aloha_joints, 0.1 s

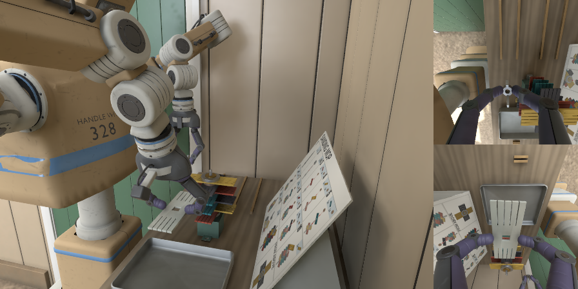R joints 130 45 -118 126 -53 23 -1, 332 -192 192, 2 34 -94, -100 6 0, 37, tips 0 -27 130, 0 27 130. L joints 126 12 -98 136 -64 22 38, 234 115 175, 1 -1 -100, 100 3 1, 12, tips 0 18 145, 0 -11 146. Torso joints 511. Base. Camera 522 -631 465, -24 93 -29, 97 25 0
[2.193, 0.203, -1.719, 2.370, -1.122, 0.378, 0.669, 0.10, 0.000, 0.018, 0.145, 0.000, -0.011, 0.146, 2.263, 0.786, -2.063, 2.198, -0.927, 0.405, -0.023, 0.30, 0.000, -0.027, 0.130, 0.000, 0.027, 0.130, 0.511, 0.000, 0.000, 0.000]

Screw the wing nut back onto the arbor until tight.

[2.245, 0.181, -1.713, 2.174, -1.165, 0.510, 0.537, 0.00, 0.000, 0.010, 0.142, 0.000, 0.004, 0.140, 2.262, 0.786, -2.064, 2.197, -0.928, 0.406, -0.024, 0.18, 0.000, -0.023, 0.128, 0.000, 0.021, 0.128, 0.511, 0.000, 0.000, 0.000]
